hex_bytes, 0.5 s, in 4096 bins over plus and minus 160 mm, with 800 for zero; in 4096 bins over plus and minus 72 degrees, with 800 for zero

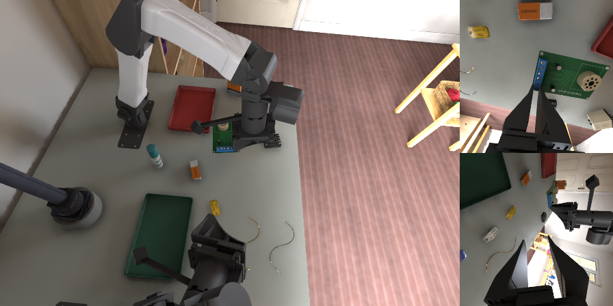R -19 508 123, 32 44 84, -6 -87 49, 42. L 40 544 344, 8 100 -2, -4 3 100, 11. Camera 631, 4 86 51, 100 -4 0

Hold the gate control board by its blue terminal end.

A06936A9F68691384670A89877A67A81F7F9743FCE
